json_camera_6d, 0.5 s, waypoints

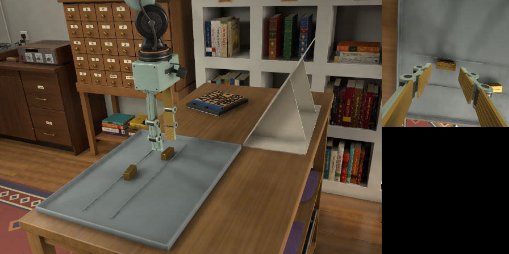R -80 32 1081, 6 91 41, -43 39 -81, 66. Camera 533, -6 -91 -41
{"arm": {"position": [-0.080, 0.032, 1.081], "rotation": [0.900, 0.127, -0.418, -0.432, 0.394, -0.811], "gripper": 0.066}}

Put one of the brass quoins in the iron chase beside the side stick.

{"arm": {"position": [-0.081, 0.042, 1.086], "rotation": [0.892, 0.132, -0.432, -0.447, 0.388, -0.806], "gripper": 0.062}}
